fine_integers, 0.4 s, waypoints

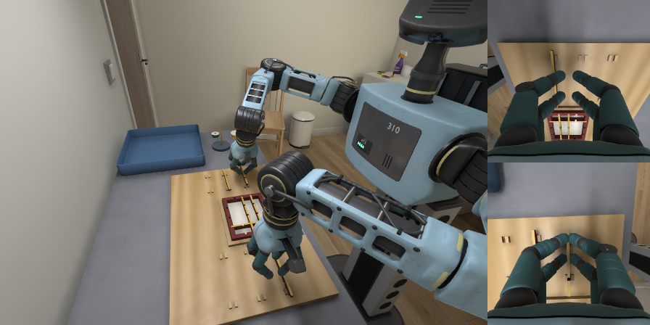R 443 -205 50, -1 -34 -94, -100 2 0, 0, tips 19 -7 130, 19 7 130, -19 8 132, -19 -10 131. L 470 193 82, 0 -2 -100, 100 0 0, 9, tips 19 13 131, 19 -12 131, -19 -13 131, -19 13 131. Base. Camera 601 464 518, -20 -81 -55, -97 23 2
44347,-20510,4995,20174,-20488,3497,0,1858,-678,13001,1857,671,13025,-1857,777,13164,-1857,-951,13111,47011,19277,8164,22054,22161,-204,925,1858,1303,13112,1857,-1242,13063,-1857,-1289,13099,-1857,1301,13087,0,0,0

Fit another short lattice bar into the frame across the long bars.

44057,-13455,7191,13422,-24875,2344,0,1858,-543,12941,1857,393,12877,-1857,126,12920,-1857,-396,12895,47026,19302,8148,22049,22157,-207,963,1858,1311,13117,1857,-1214,13033,-1857,-1255,13113,-1857,1339,13111,-4,-13,3
